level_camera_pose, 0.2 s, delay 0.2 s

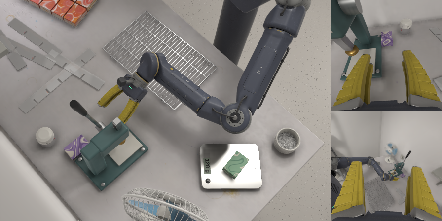R -44 840 1010, 21 28 -94, -97 -3 -23, 110. L -158 1408 593, -65 46 -61, -68 0 73, 77. Camera 1488, 3 92 40, 100 -3 0
R489710503521528406403497477110 L461852398435546439432500573077

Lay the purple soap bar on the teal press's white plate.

R489710503522528406403497477110 L444855385434545440432500574077
